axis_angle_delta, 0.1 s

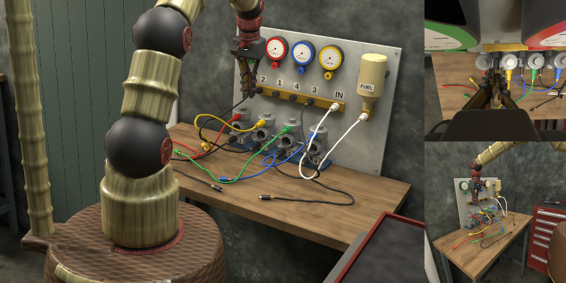R 746 -133 209, 13 -5 -99, -37 -93 0, 4. Base. Camera -915 -297 746, 91 15 -39, 18 -98 3

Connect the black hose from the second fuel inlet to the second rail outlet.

position: 1.8 -1.1 0.6; rotation: -0.40 -0.90 -0.16 3.3; gripper: 0.0
base: 0.0 0.0 0.0
